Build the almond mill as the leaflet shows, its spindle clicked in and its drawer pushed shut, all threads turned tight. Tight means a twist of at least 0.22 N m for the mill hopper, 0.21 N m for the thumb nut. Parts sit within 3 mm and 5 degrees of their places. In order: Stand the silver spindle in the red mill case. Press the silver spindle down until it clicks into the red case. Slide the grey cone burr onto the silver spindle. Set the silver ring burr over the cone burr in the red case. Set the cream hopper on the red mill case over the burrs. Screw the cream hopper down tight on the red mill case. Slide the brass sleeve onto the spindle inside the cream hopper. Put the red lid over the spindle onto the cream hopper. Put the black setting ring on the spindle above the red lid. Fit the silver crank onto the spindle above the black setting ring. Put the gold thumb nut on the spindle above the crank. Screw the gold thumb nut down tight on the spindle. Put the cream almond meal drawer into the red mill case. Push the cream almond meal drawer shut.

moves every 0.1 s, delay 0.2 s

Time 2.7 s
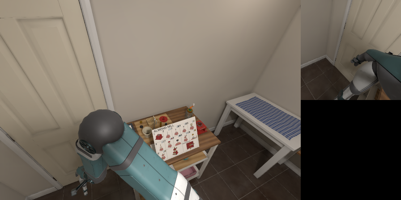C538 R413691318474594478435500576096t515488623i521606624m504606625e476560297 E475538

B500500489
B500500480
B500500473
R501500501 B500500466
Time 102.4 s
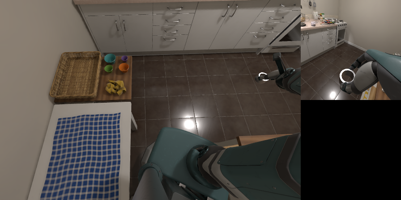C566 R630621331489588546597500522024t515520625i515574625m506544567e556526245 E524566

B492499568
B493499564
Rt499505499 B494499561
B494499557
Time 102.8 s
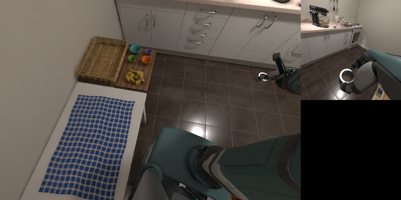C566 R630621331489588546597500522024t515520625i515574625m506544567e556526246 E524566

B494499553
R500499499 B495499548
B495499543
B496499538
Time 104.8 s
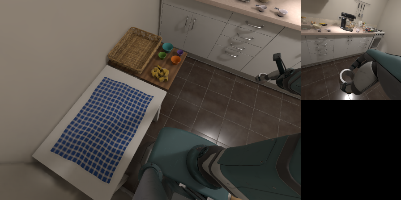C566 R630621330490588546598500522024t515519624i515574625m506544567e556526246 E524566

B553498460
B558498455
B562498453
R501500500 B564498449
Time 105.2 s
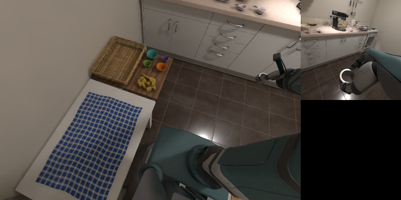C566 R630621330490588546598500522024t515519624i515574625m506544567e557526246 E524566

B566497446
R501499499 B569497443
B571497442
B572497440
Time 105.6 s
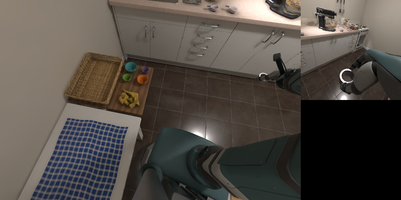C566 R630621330490588546598500522024t515519624i515574625m506544567e557526245 E524566

B572497439
B572496439
B572496438
B570496441
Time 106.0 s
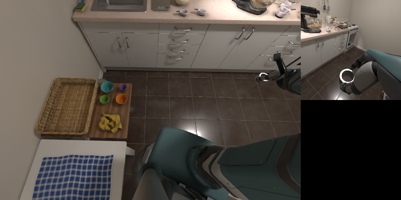C566 R630621330490588546598500522024t515519624i515574625m506544567e556526245 E524566

B569496443
B567497444
B565497446
B561497447
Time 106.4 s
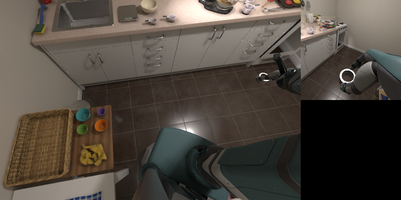C566 R630621330490588546598500522024t515519624i515574625m506544567e556526245 E524566

B558497450
B554497455
B550498459
B545498464
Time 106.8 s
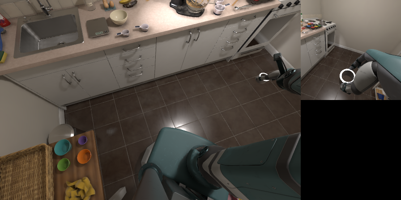C566 R630621330490588546598500522024t515519624i515574625m506544567e558526248 E524566

B540498467
B535498471
B529499477
B524499483
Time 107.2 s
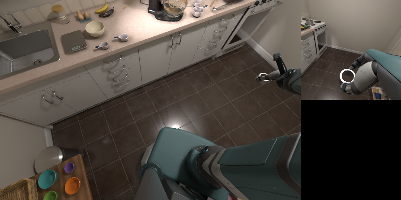C566 R630621330490588546598500522024t515519624i515574625m506544567e556526245 E524566

R499499499 B518499488
B511499492
B505499496
R499499498 B502499496
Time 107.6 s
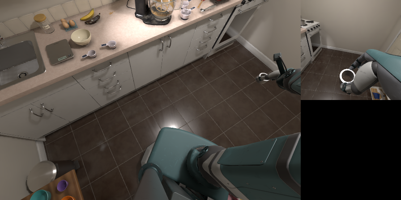C566 R630621330490588546598500522024t515519624i515574625m506544567e556526245 E524566

B502499492
B504499486
B507499481
B509499477
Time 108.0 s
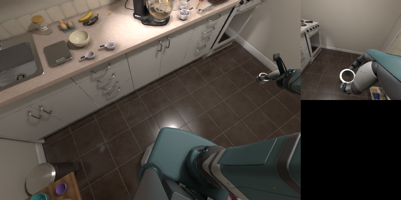C566 R630621330490588546598500522024t515519624i515574625m506544567e557526246 E524566

B510499473
B512499468
B515499463
R501500500 B517499459
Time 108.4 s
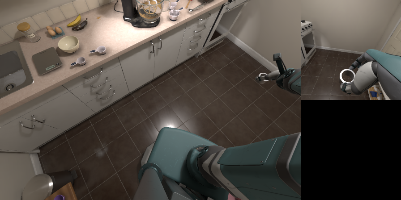C566 R630621330490588546598500522024t515519624i515574625m506544567e557526246 E524566

B518499455
B519499450
B521498446
R501500500 B523498442
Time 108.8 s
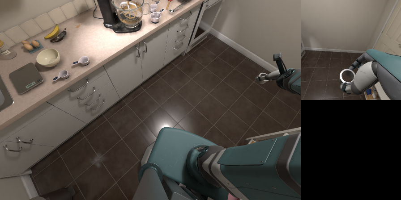C566 R630621330490588546598500522024t515519624i515574625m506544567e557526246 E524566

B525498440
R501500500500500500500 B526498437
B526498434
B527498431
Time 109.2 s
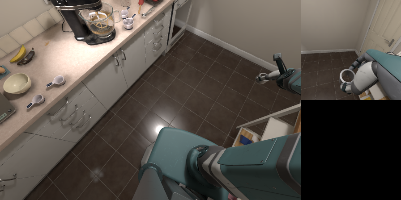C566 R630621330490588546598500522024t515519624i515574625m506544567e558526247 E524566

B528498428
B530498426
B530498424
R501499499 B530498422
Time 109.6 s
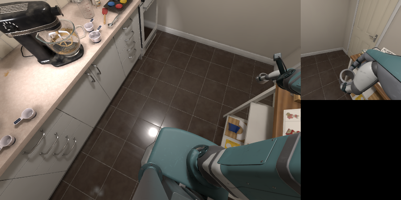C566 R630621330490588546598500522024t515519624i515574625m506544567e558526247 E524566

B531498420
B531497419
B531497418
B531497420
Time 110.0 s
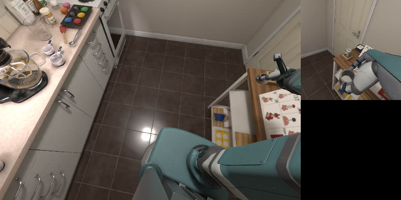C566 R630621330490588546598500522024t515519624i515574625m506544567e557526246 E524566

B531497421
B531498421
B531498423
B530498423
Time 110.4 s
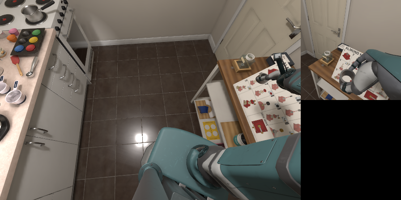C566 R630621330490588546598500522024t515519624i515574625m506544567e558526247 E524566

B529498424
B528498426
B527498429
B526498432
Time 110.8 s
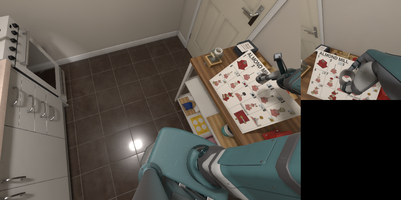C566 R630621330490588546598500522024t515519624i515574625m506544567e557526247 E524566

B525498435
B524498438
B522498443
R500500500 B521498447
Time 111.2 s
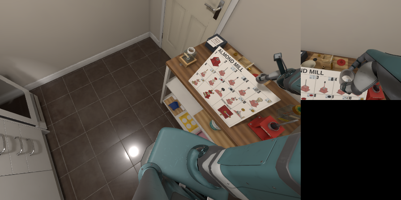C566 R630621330490588546598500522024t515519624i515574625m506544567e556526245 E524566

B519498451
B518499455
B516499460
B514499464
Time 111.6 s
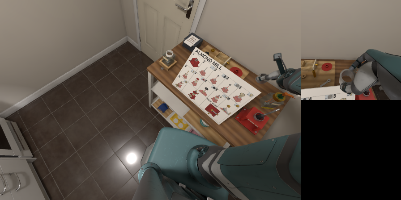C566 R630621330490588546598500522024t515519624i515574625m506544567e557526246 E524566

B512499468
B510499473
B508499478
R499499500 B506499483
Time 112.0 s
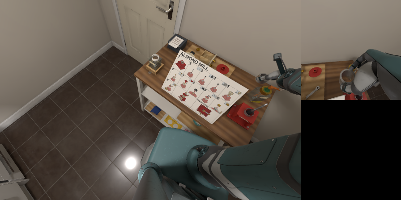C566 R630621330490588546598500522024t515519624i515574625m506544567e556526246 E524566

B504499488
B501499493
hold
hold
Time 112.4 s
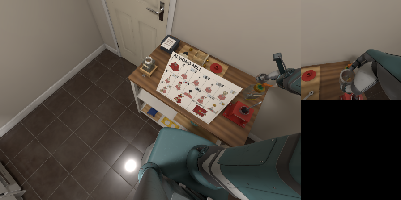C566 R630621330490588546598500522024t515519624i515574625m506544567e556526245 E524566

hold
hold
hold
hold
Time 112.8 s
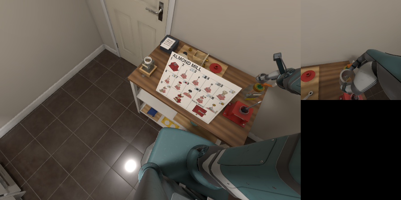C566 R630621330490588546598500522024t515519624i515574625m506544567e556526246 E524566

hold
B500500500
E490498
E465493
E432486
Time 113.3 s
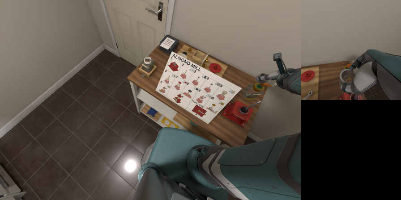C566 R630621331490588546597500522024t515519624i515574625m506544567e556526246 E524566

E404480
E391477
E399479
E426484
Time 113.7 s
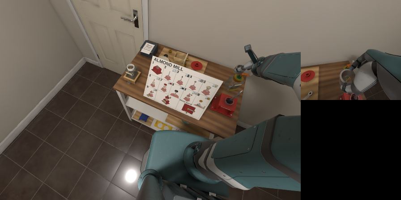C563 R604622356479588542590500544024t515519624i515574625m506544567e552527257 E510563

hold
hold
hold
hold
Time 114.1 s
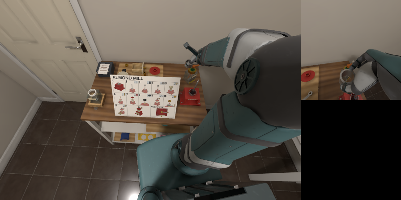C559 R552623383465588532568500574024t515519624i515574625m506544567e540529272 E489559

hold
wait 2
R507504499500502500500
R514510499500503500500
R520515498500505500500
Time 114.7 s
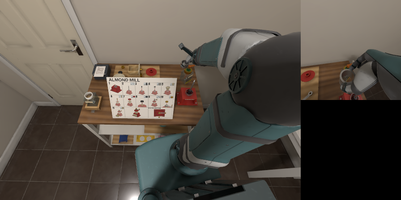C558 R551624384465588532567500574024t515519624i515574625m506544567e540529273 E488558

R525518498500506500500
R530524497500507500500
R534529496500508500500
R532535497500508500500
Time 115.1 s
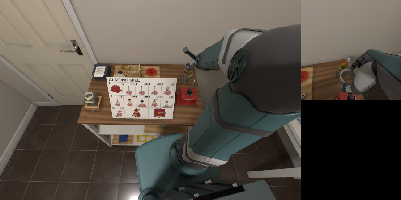C558 R560631383468588534573500569024t515519624i515574625m506544567e542529280 E488558

R527540497500506500500
R518544498500504499500
R509545498
R503543499
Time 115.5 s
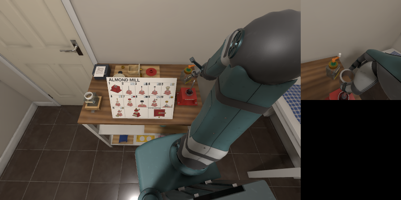C558 R571645382471588537579501561024t515519624i515574625m506544567e547532290 E488558

R501540499
R501535499
R501531499
R500526500
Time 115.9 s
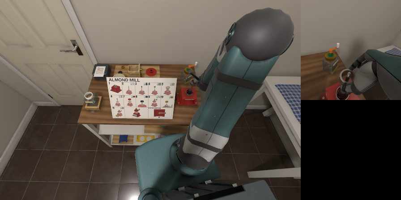C558 R573666382472588537580500560024t515519624i515574625m506544567e555541311 E488558

R500520500
R500511499
hold
hold
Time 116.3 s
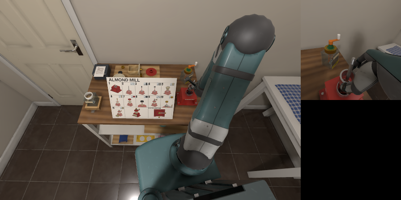C558 R574676382472588537580500560024t515519624i515574625m506544567e558547319 E488558

R500499500
hold
R500501500502502501500
R500503499503503502500
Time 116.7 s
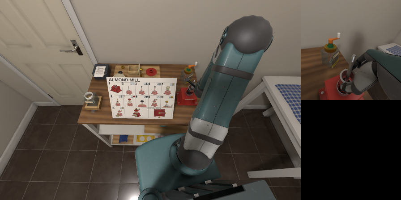C558 R574677382472588537580500560024t515519624i515574625m506544567e558547319 E488558

R500507499
R500511499
R500513500
R500512500
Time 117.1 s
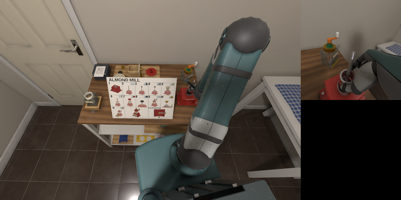C558 R574679382471587540581500558024t515519624i515574625m506544567e559549321 E488558

R500509500
R500507500
R500507500
R500508499
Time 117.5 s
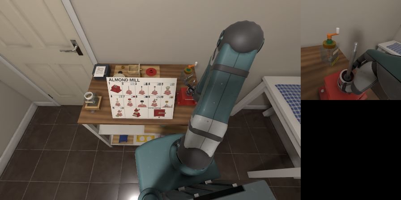C558 R574684382471587540581500558024t515519624i515574625m506544567e561553325 E488558

R500507500
R500506500
R500504500
hold
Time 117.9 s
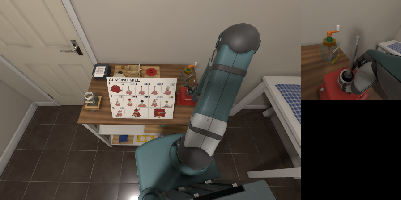C558 R573687382471587540581500558024t515519624i515574625m506544567e562556328 E488558

hold
Rt500504500i501496500
Rt500501500i500499500
Rt500499500i500501500
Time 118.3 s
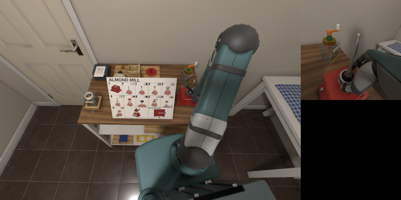C558 R574688382471587540581500558024t515519624i515574625m506544567e562557329 E488558

Rt500497500i500503500
Rt500495500i500505500
Rt500483500i500516500m500500503
Rt501474499i500526499m500500505
Rt501475498i501525498m500500506
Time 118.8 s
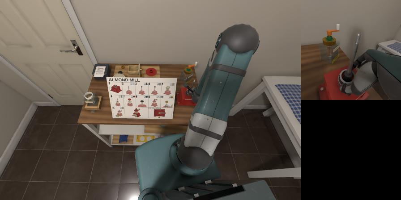C558 R574688382471587540581500558034t514513625i515581626m506544567e562557329 E488558

Ri501515498m500500505
hold
hold
Rt500499500
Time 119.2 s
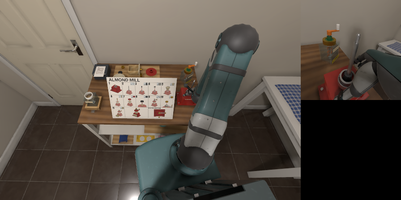C558 R574688382471587540581500558072t515488623i516605624m506544574e562557329 E488558

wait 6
R500498499
R502493497500501500500
R504487494
R508482487500503500500
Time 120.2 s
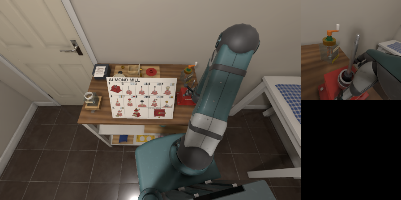C558 R574687381471587540581500558072t515488623i516605624m506544574e562556328 E488558

R511478482500504500500
R504468486
R493458492499499500500
R483454499498495500500
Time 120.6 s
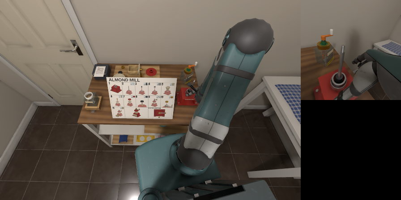C558 R576676375473587542584500554072t515488623i516605624m506544574e560546317 E488558

R478454505498493500500
R476454509498492500500
R475454510498492500500
R473454509498492500500
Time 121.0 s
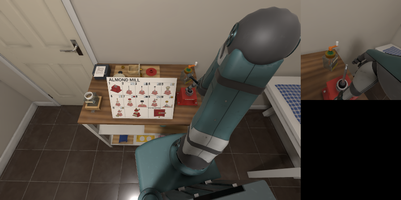C558 R568656376470588537579501562072t515488623i516605624m506544574e549534297 E488558

R471455510497491500500
R467459512497490499500
R463464514498489499500
R457473516498487499500
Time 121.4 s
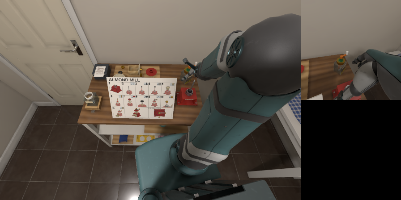C558 R556636380467590529570503572072t515488623i516605624m506544574e542529280 E488558

R451482517497486499500
R448491518497486500500
R447497518498486500500
R446500518498486499500
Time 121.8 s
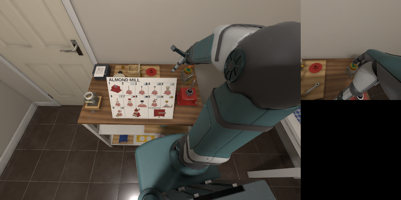C558 R537628387463591518554505584072t515488623i516605624m506544574e540529279 E488558

R446501518497487499500
R446501518497487499500
R446501518498487499500
R446501518498488499500
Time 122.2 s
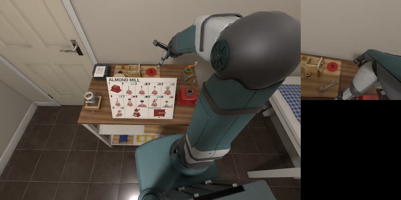C558 R515627394463593507536508593072t515488623i516605624m506544574e537531288 E488558

R446502517498489499500
R446502517498489499500
R446503517499489499500
R447508517499490499500
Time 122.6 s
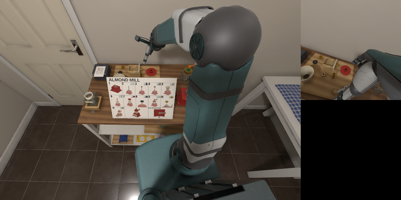C558 R492627402465594497519510598072t515488623i516605624m506544574e530535300 E488558

R450515516498491499500
R454525514498492499500
R460534513499493499500
R467542511499494499500
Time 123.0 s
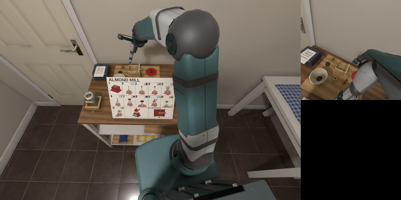C558 R471633408469594489506513599072t515488623i516605624m506544574e521542312 E488558

R472546509499495499500
R475548508499495499500
R476548508499496499500
R477548507499496499500
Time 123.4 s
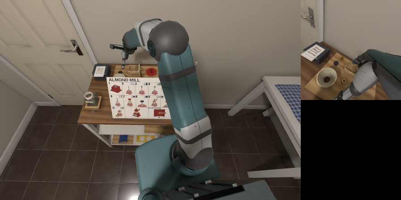C558 R460650412472595485498515599072t515488623i516605624m506544574e514551321 E488558

R478546507500496499500
R480541507500497499500
R482537506500497500500
R484532505500498500500
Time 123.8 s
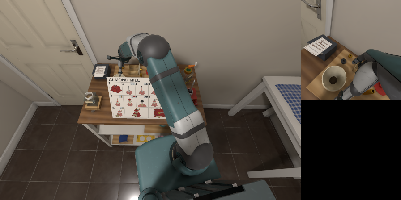C558 R449672416475595481492517598072t515488623i516605624m506544574e504569333 E488558

R488526504500498500500
R493515502
hold
hold
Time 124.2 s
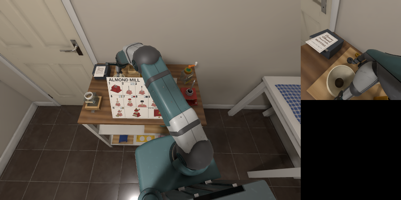C558 R444683417476595480489518598072t515488623i516605624m506544574e500579337 E488558

hold
R500508500
R499516499
R499519499
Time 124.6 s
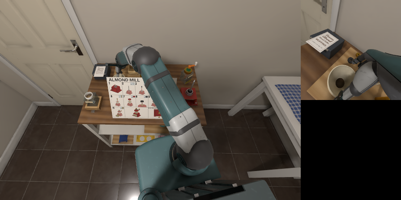C558 R443684417476595481489517598072t515488623i516605624m506544574e500580337 E488558

R500518499
R500516499
R500512499
R500506500
